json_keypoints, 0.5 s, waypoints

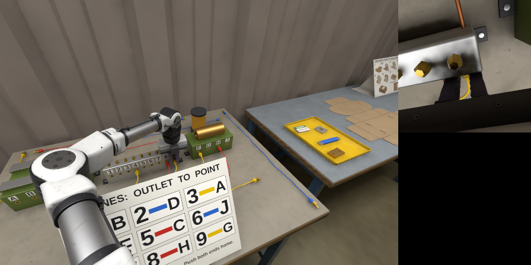R 806 -138 52, 2 1 -100, -1 -100 -1, 15. Base. Camera 251 -32 630, 74 -30 -61, -37 -93 0
{"arm": {"points": [803.9, -138.9, 171.5, 806.0, -120.5, 51.7, 805.7, -155.3, 51.4]}, "base": [0.0, 0.0, 0.000]}

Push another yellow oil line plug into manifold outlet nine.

{"arm": {"points": [803.0, -138.5, 172.3, 806.0, -113.0, 52.5, 805.5, -162.7, 52.2]}, "base": [-0.1, 0.0, 0.000]}
